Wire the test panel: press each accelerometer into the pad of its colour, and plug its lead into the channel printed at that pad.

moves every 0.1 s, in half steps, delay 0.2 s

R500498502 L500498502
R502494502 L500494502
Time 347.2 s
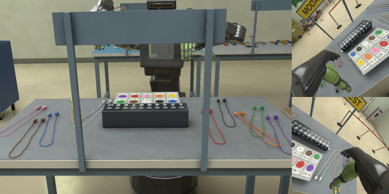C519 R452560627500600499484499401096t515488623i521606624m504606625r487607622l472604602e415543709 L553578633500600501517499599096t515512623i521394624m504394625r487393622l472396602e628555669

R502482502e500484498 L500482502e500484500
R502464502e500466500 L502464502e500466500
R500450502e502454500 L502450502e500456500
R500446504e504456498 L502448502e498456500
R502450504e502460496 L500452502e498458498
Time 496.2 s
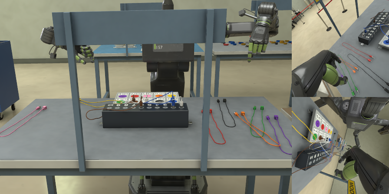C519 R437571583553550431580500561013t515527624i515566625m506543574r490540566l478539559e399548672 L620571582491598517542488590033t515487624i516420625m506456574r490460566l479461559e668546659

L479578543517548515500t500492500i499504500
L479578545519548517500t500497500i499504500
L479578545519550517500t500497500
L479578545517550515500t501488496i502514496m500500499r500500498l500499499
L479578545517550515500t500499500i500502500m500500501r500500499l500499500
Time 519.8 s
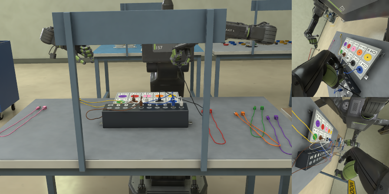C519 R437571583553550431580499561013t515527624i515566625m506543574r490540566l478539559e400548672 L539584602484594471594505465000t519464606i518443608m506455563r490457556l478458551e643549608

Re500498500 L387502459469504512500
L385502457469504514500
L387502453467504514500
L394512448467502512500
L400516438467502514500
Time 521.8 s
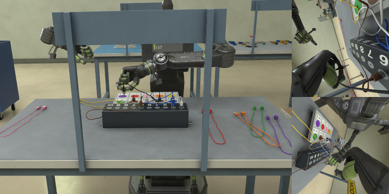C519 R437571583553550431580499561013t515527624i515566625m506543574r490540566l478539559e399548672 L477598556460545420589500455001t518466606i519444608m506454561r490456555l478457550e593570589

hold
hold
L504512504500500502500
L506530506500500506500
L506542506
L506544506500500504500
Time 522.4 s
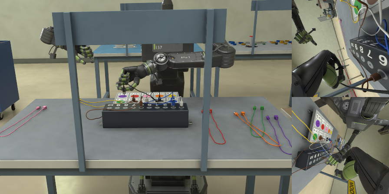C519 R437571583553550431580499561013t515527624i515566625m506543574r490540566l478539559e399548672 L477600556459545420589500455002t518466606i519444608m506454562r490456555l478457550e593571589

L504536504
L504526502
L502516502
L502512502
L502510502
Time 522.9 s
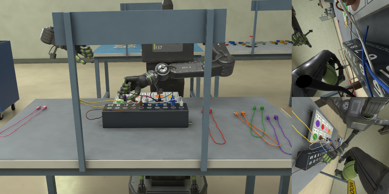C519 R437571583553550431580499561013t515527624i515566625m506543574r490540566l478539559e399548672 L478610557458543420589503455002t518466606i519444608m506454562r490456555l478457550e594581593

L502508502
hold
hold
hold
L504502500t501486493i503515490m500501501r500501500l500501501
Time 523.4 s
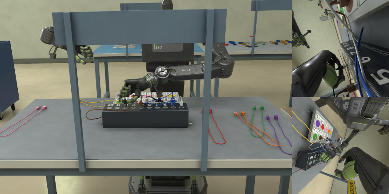C519 R437571583553550431580499561013t515527624i515566625m506543574r490540566l478539559e399548672 L478613557458543420589503455002t518466606i519444608m506454562r490456555l478457550e594583594

L504506500
L504510500t502485492i504516489
L504512500t502482489i504519486
L504512500t503479487i505521484
L504514500t504477485i506523481
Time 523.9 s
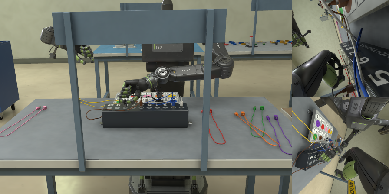C519 R437571583553550431580499561013t515527624i515566625m506543574r490540566l478539559e399548672 L478614557458543420589503455001t518466606i519444608m506455563r490457556l478458551e594584595

L506516500t504474483i506525479
L506518498t505473481i507526477
L506518498
L506518500t505474482
L506522498
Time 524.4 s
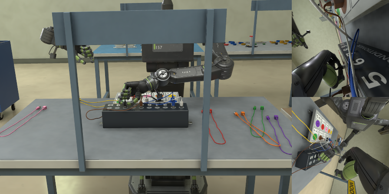C519 R437571583553550431580499561013t515527624i515566625m506543574r490540566l478539559e399548672 L478616557457543420589503454001t517465606i518443608m506455563r490457556l478458551e594585595

L506526498
L506530498t505474481i506526478
L506532498
L506532498
hold
